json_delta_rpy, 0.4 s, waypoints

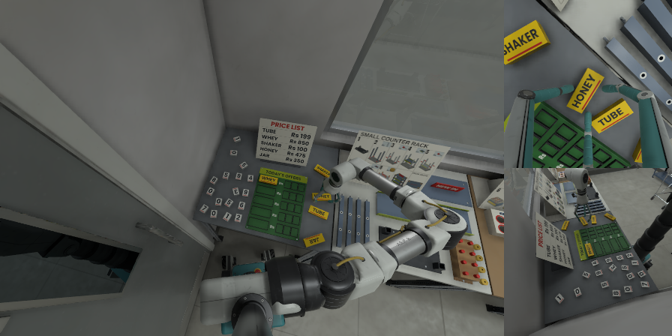R 394 -433 33, 0 0 -100, -99 17 0, 66, tips 0 -40 199, 33 20 199, -34 20 199. Base. Camera 41 -19 1155, 45 -5 -89, -12 -99 -1

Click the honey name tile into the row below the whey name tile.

{"arm": {"position": {"x": 0.1, "y": -1.1, "z": -17.0}, "rotation": {"roll": -0.4, "pitch": 0.1, "yaw": 0.5}, "thumb": {"thumb_x": 0.0, "thumb_y": 1.5, "thumb_z": 0.0}, "index": {"index_x": -0.1, "index_y": 0.3, "index_z": 0.0}, "middle": {"middle_x": 0.5, "middle_y": 0.0, "middle_z": 0.1}}, "base": {"forward": 0.1, "left": 0.1, "turn_left": 0.0}}
